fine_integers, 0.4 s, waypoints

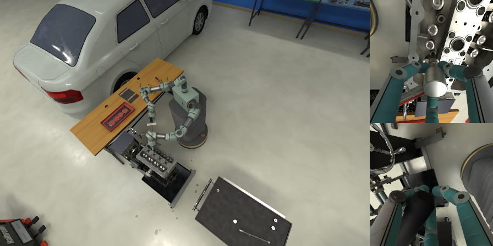R 453 -161 890, 21 -4 -98, -84 51 -20, 7, tips 0 -14 148, 9 5 147, -9 5 146. L 649 194 961, 19 4 -98, 52 84 13, 15, tips 0 21 146, 11 -5 145, -13 -5 145. Base. Camera 649 961 2515, -25 -43 -87, -78 62 -9
45295,-16099,88964,-14626,25839,-2108,662,0,-1355,14766,893,542,14676,-877,467,14626,64860,19365,96131,8247,28497,1308,1514,0,2074,14556,1107,-548,14507,-1268,-498,14524,0,0,0

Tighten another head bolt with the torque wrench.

37158,-9859,87898,-11566,27507,-1755,0,0,-359,14366,901,531,14624,-884,484,14624,64820,19477,96197,11596,27432,1494,2645,100,-1404,12177,-1803,2131,11329,1533,1535,12011,-44,-11,-1
